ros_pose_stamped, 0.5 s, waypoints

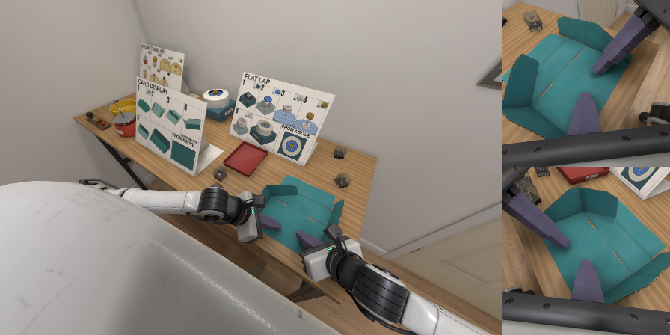R 373 -8 823, 43 46 -77, 73 -68 0, 0. L 365 70 818, 39 -53 -75, -81 -59 0, 0. Base. Head 29 49. Camera 137 38 1358, 57 32 -75, 49 -87 0
right_pose: {position: {x: 0.3733, y: -0.0085, z: 0.8229}, orientation: {x: -0.862, y: -0.378, z: -0.310, w: 0.133}}
right_gripper: {position: 0.0000}
left_pose: {position: {x: 0.3648, y: 0.0702, z: 0.8184}, orientation: {x: 0.835, y: -0.423, z: 0.314, w: 0.157}}
left_gripper: {position: 0.0000}
base: {forward: 0.0000, left: 0.0000, turn_left: 0.000}
head: {pan: 0.509, tilt: 0.854}

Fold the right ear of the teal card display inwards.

right_pose: {position: {x: 0.4311, y: -0.0721, z: 0.8820}, orientation: {x: -0.860, y: -0.434, z: -0.252, w: 0.095}}
right_gripper: {position: 0.0001}
left_pose: {position: {x: 0.3643, y: 0.0713, z: 0.8097}, orientation: {x: 0.839, y: -0.423, z: 0.305, w: 0.154}}
base: {forward: -0.0004, left: 0.0000, turn_left: -0.001}
